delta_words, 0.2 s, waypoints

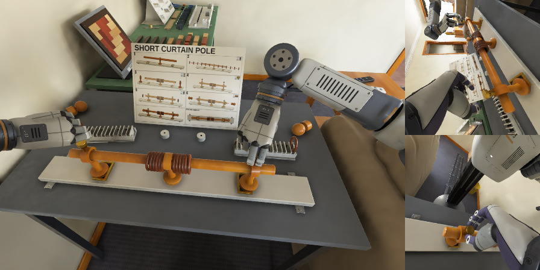R 139 400 309, 0 100 0, -45 0 -89, 18, tips 15 31 124, 24 64 125, 7 62 125, -10 43 56, -22 42 51. L -327 371 352, -8 68 73, -99 3 -14, 22, tips 15 -21 124, 15 -73 125, 6 -44 74, -10 -40 65, -21 -39 59. Base. Camera 560, 0 72 69, 100 0 0

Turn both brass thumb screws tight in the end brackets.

R right 0 close 15t502509497i499494498m500496499r500500500l500500500 L up 11 away 2 tipnear 5 ccw 4 tipright 3 close 1t500500500i500500500m500500500r500500501l500500499 B500500500
